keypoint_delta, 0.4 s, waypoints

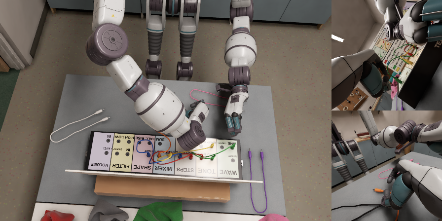R 129 1159 561, -35 79 51, 82 -2 57, 12, tips 24 35 133, 26 81 136, 9 54 93. L 314 1073 404, 21 56 -80, 44 68 59, 0, tips 24 -46 133, 27 -71 135, 9 -54 93. Base. Camera 1194, 2 90 43, 100 -3 0

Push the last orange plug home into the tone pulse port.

R481524528502500503494500498t500500500i500500500m499499500 L500500500t499500501i500500500m500500500 B500500500
